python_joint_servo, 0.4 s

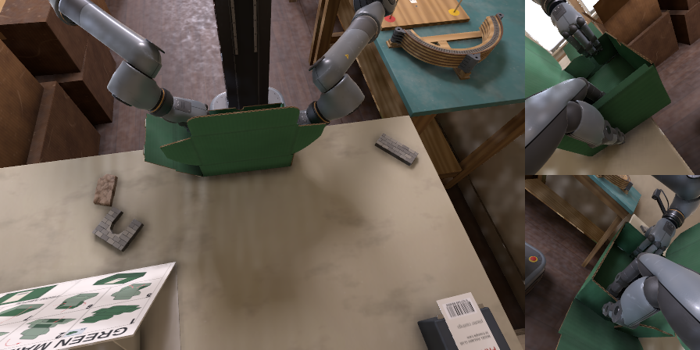R joints 24 67 -37 111 96 -62 -54, 482 -213 861, 0 0 -100, 7 100 0, 0, tips 16 36 123, 24 51 124, 6 50 124, -13 47 120. L joints 35 27 -39 87 75 -72 -54, 541 15 823, -1 -7 -100, 7 100 -7, 19, tips 17 -31 126, 25 -66 126, 6 -66 126, -14 -65 121. Torso joints 677. Base. Camera 986 -140 1520, -45 9 -89, 19 98 1
right.servo_j([0.420, 1.170, -0.641, 1.938, 1.683, -1.082, -0.945])
right.gripper.move(0.000)
right.move_thumb(0.016, 0.036, 0.123)
right.move_index(0.024, 0.051, 0.124)
right.move_middle(0.006, 0.050, 0.124)
right.move_ring(-0.013, 0.047, 0.120)
left.servo_j([0.612, 0.465, -0.680, 1.526, 1.308, -1.254, -0.935])
left.gripper.move(0.019)
left.move_thumb(0.017, -0.031, 0.126)
left.move_index(0.025, -0.066, 0.126)
left.move_middle(0.006, -0.066, 0.126)
left.move_ring(-0.014, -0.065, 0.121)
torso.move(0.677)
base.move(0.000, 0.000, 0.000)

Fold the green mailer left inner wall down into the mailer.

right.servo_j([0.428, 1.160, -0.651, 1.944, 1.664, -1.077, -0.925])
right.move_thumb(0.018, 0.052, 0.117)
right.move_index(0.024, 0.045, 0.122)
right.move_middle(0.006, 0.043, 0.120)
right.move_ring(-0.013, 0.045, 0.119)
left.servo_j([0.601, 0.478, -0.670, 1.535, 1.315, -1.255, -0.941])
left.gripper.move(0.004)
left.move_thumb(0.019, -0.046, 0.124)
left.move_index(0.024, -0.060, 0.124)
left.move_middle(0.006, -0.059, 0.124)
left.move_ring(-0.013, -0.059, 0.119)
